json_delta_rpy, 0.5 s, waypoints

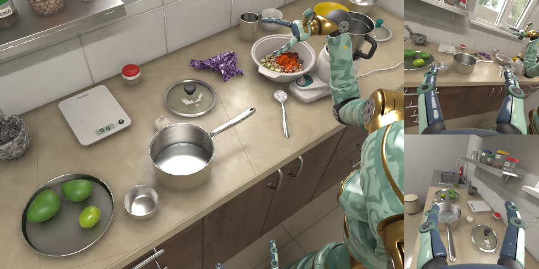R 296 -364 348, 92 39 -7, 39 -87 30, 83, tips 0 -50 96, 0 49 97. L 293 158 265, 48 -87 -7, -85 -49 21, 83, tips 0 50 96, 0 -49 97. Camera 329 394 875, 11 -62 -78, -98 -18 0

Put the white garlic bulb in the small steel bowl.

{"right": {"position": {"x": -0.4, "y": -0.5, "z": -19.9}, "rotation": {"roll": 0.0, "pitch": -0.1, "yaw": 0.0}}, "left": {"position": {"x": -0.9, "y": -0.2, "z": -20.0}}}
